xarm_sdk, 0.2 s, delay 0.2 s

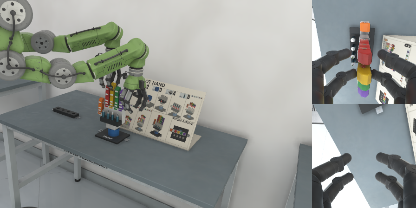R 512 -284 990, 0 1 -100, 100 6 0, 38, tips 19 -27 146, 18 27 147, -18 27 147, -18 -27 147. L 522 -62 1027, -1 1 -100, 91 41 0, 41, tips 18 29 146, 18 -29 146, -18 -18 145, -18 18 144. Base. Camera -135 -1208 1442, 60 72 -35, 79 -61 9
right.set_servo_cartesian([511.6, -284.4, 990.4, 179.8, -0.3, 93.2])
right.set_gripper_position(257)
right.move_thumb(18.8, -26.9, 146.5)
right.move_index(18.4, 27.2, 146.6)
right.move_middle(-18.4, 26.9, 146.7)
right.move_ring(-18.4, -26.6, 146.6)
left.set_servo_cartesian([521.7, -61.6, 1027.3, -180.0, -0.7, 114.4])
left.set_gripper_position(279)
left.move_thumb(18.4, 28.8, 146.5)
left.move_index(18.4, -28.6, 146.3)
left.move_middle(-18.4, -17.7, 144.5)
left.move_ring(-18.4, 17.9, 144.1)
base.move(0.0, 0.0, 0.0)

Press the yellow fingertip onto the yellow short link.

right.set_servo_cartesian([512.1, -284.3, 990.1, 179.9, -0.3, 93.2])
right.set_gripper_position(259)
right.move_index(18.4, 27.1, 146.6)
right.move_middle(-18.4, 26.4, 146.1)
right.move_ring(-18.4, -26.3, 146.4)
left.set_servo_cartesian([521.5, -61.2, 1011.5, -179.9, -0.9, 114.4])
left.set_gripper_position(277)
left.move_thumb(18.4, 28.6, 146.5)
left.move_index(18.4, -29.3, 146.3)
left.move_middle(-18.4, 1.5, 136.5)
left.move_ring(-18.4, -1.2, 136.2)
base.move(0.1, -0.2, 0.0)
